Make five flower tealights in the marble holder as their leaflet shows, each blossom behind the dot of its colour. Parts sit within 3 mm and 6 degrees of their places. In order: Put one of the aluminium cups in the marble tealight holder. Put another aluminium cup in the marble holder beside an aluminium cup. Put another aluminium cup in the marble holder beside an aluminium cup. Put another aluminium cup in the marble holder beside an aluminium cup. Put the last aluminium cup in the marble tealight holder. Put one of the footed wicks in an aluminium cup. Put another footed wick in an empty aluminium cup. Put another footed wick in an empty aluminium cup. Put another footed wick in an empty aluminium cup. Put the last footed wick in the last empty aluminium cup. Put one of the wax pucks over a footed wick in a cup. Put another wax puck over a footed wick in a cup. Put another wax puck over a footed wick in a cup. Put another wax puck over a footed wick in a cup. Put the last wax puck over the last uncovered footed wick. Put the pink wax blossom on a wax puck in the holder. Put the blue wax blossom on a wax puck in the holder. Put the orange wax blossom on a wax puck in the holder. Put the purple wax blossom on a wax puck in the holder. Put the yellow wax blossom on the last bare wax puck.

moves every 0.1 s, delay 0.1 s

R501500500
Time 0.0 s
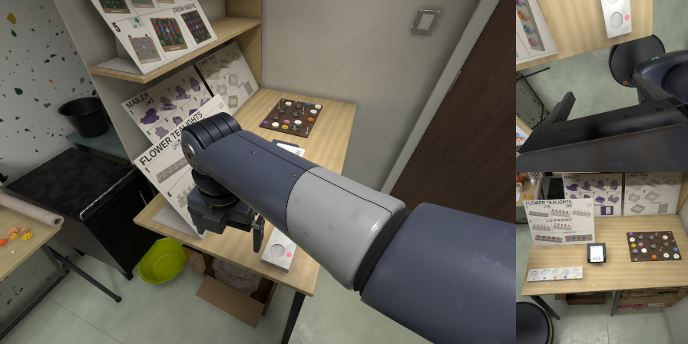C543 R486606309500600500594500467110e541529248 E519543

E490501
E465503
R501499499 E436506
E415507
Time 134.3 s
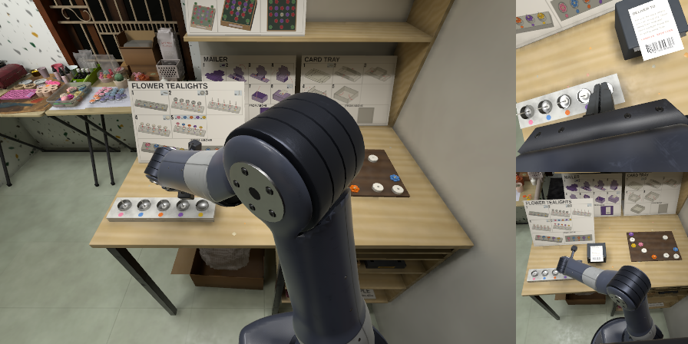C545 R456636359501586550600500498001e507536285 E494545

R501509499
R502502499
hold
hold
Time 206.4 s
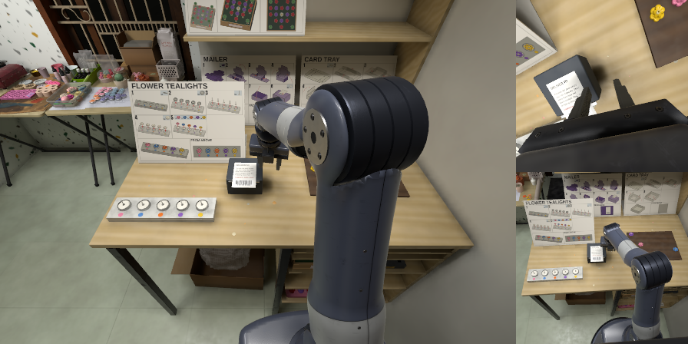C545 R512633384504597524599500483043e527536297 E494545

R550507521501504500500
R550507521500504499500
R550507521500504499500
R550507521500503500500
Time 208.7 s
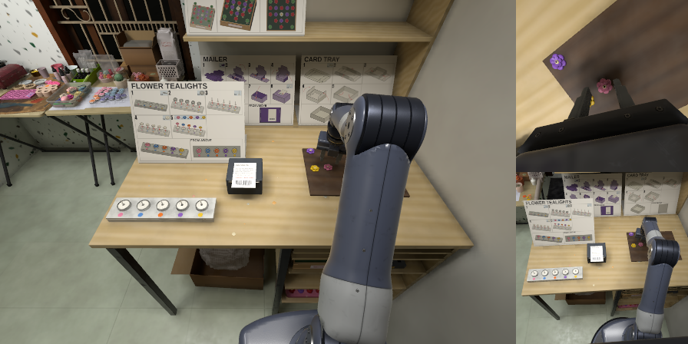C545 R566649408507597523595500469043e548552321 E494545

R500512499
R500512499
R500510499
R500507499
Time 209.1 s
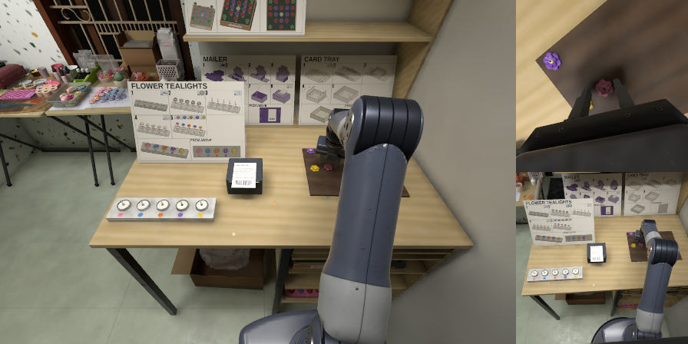C545 R566654408507597523595500469043e548554322 E494545

R500503499
R501501499
R501500499500500500497
hold
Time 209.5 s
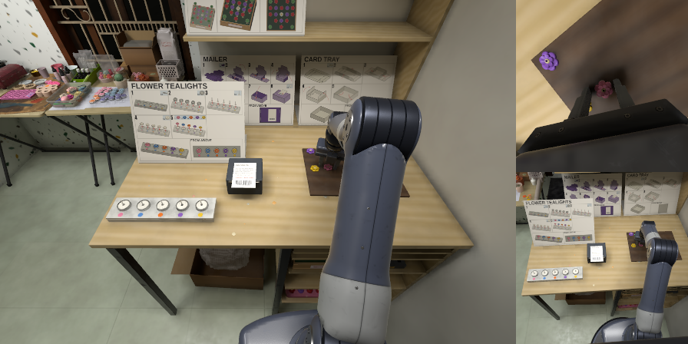C545 R566656408507597523595500469043e548555323 E494545

R500499499500500500497
hold
R500499499500500500497
hold
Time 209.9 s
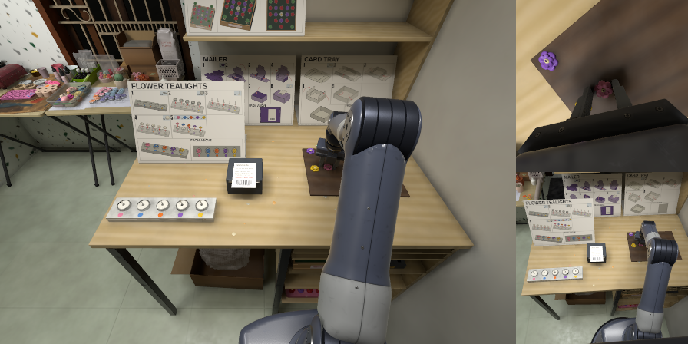C545 R566656408507597523595500469035e548555323 E494545

R500499500500500500497
hold
R500499499500500500497
hold
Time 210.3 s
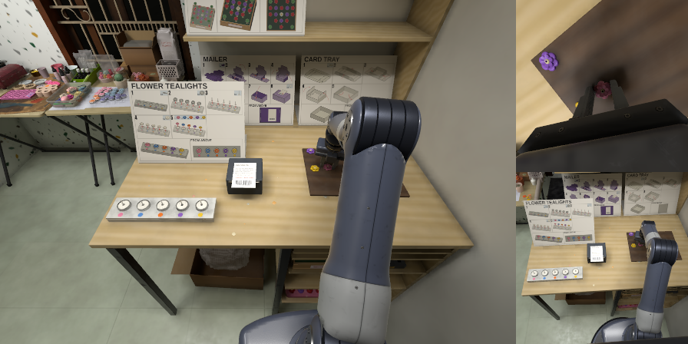C545 R566656408507597523595500469030e548555323 E494545

R500499499500500500497
hold
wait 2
R500492499
R500482499
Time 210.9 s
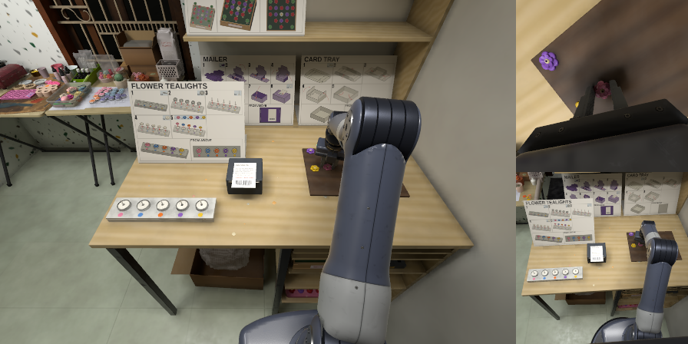C545 R566655408507597523595500469030e548555323 E494545

R498469499500498500500
R495459498500497500500
R489453496500495500500
R481456494500494500500
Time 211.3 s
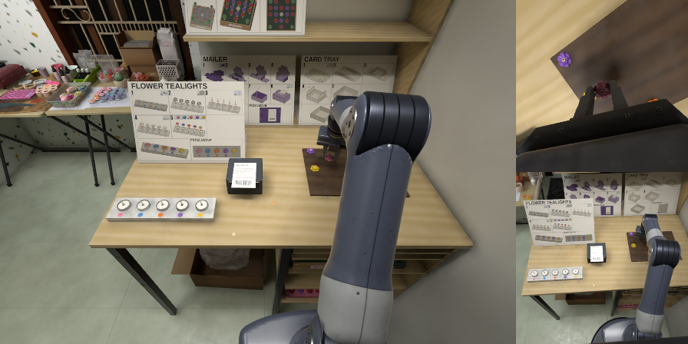C545 R564641407507597523596500472030e547551319 E494545

R471470492500494500500
R462485489500495500500
R454494487500494500500
R450498486500493500500
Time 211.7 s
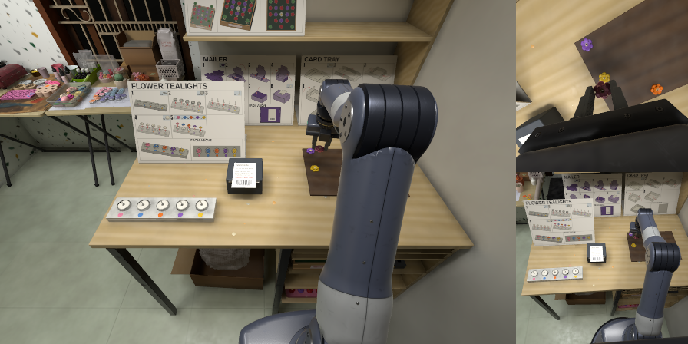C545 R550630404505597524598500481030e542544311 E494545

R448501485500493500500
R448501486500494501500
R448500485500494501500
R449500486500493500500
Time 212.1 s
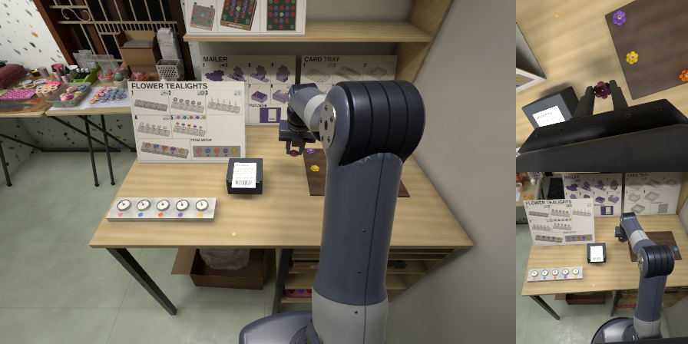C545 R528630397502597524600500491030e533541306 E494545

R448501485500493500500
R449500486500493501500
R448500485500493501500
R449500485500493500500
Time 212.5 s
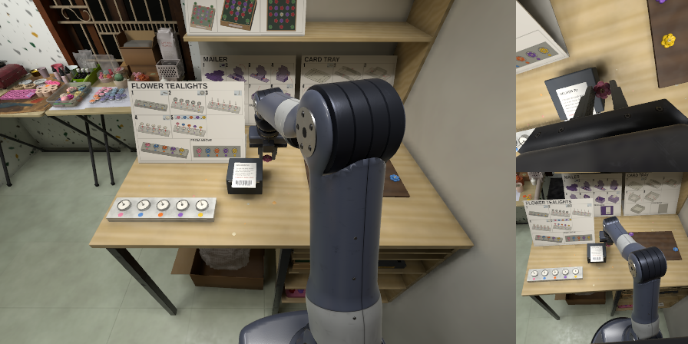C545 R505630391500597524600500502030e526539302 E494545

R449500486500493500500
R448500486500494501500
R449500486500494501500
R449500485500493501500
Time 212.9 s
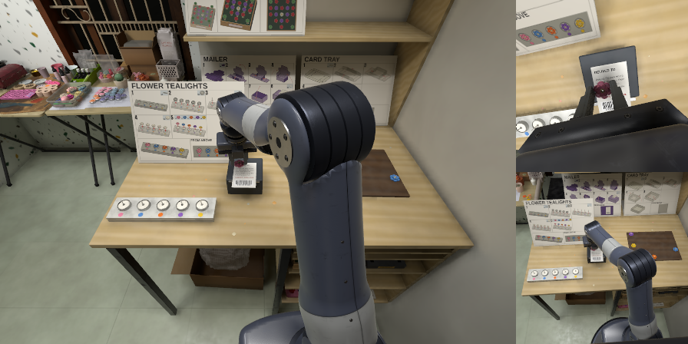C545 R482631385498597524599500511030e518540301 E494545

R449501485500493501500
R449501486500493500500
R449500486500493500500
R449500485500493501500
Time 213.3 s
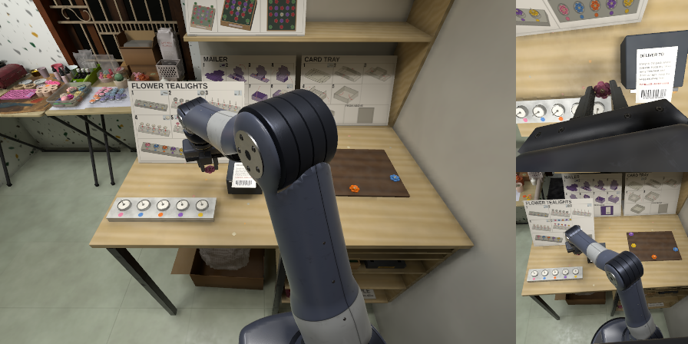C545 R459631378496597524598499522030e508542300 E494545

R449500485500493501500
R449500486500494500500
R449501486500494500500
R448501485500493501500
